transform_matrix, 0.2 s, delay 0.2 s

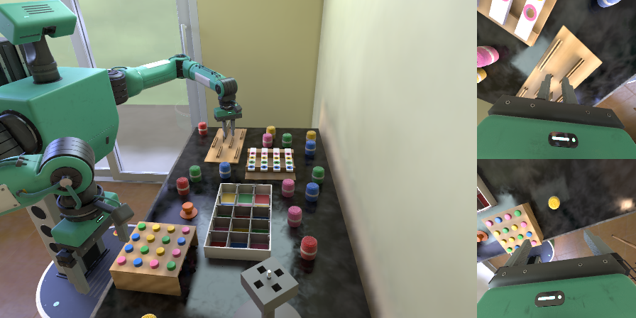R 509 -414 241, 0 0 -100, 0 -100 0, 110. L 484 418 102, 0 -1 -100, -81 -58 0, 23. Base. Camera 873 -715 684, -25 82 -51, 96 28 -4
right matrix: 1.000 0.000 -0.002 0.509 0.000 -1.000 0.001 -0.414 -0.002 -0.001 -1.000 0.241; gripper: 0.110
left matrix: 0.580 -0.815 0.002 0.484 -0.815 -0.580 -0.007 0.418 0.007 0.003 -1.000 0.102; gripper: 0.023
base: 0.000 0.000 0.000

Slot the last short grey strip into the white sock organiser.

right matrix: 1.000 0.000 -0.002 0.509 0.000 -1.000 0.000 -0.414 -0.002 0.000 -1.000 0.241
left matrix: 0.345 -0.939 -0.001 0.445 -0.938 -0.345 -0.011 0.511 0.009 0.005 -1.000 0.101
